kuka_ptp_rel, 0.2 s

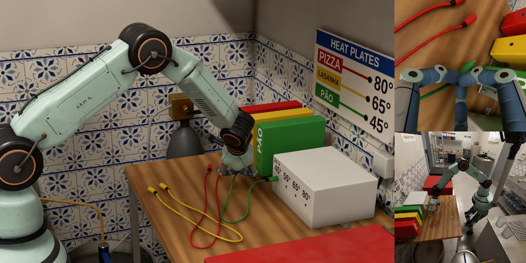R joints -9 45 88 -116 -35 128, 602 231 47, 25 57 -78, 95 2 32, 1, tips 0 -10 133, 4 3 129, -9 7 133. Torso joints 285. Base. Camera -13 -1258 817, 29 88 -37, 95 -31 0

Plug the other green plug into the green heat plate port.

PTP_REL {A1 -0.95, A2 -1.19, A3 2.55, A4 4.72, A5 3.43, A6 -0.89}
GRIP(0.0)
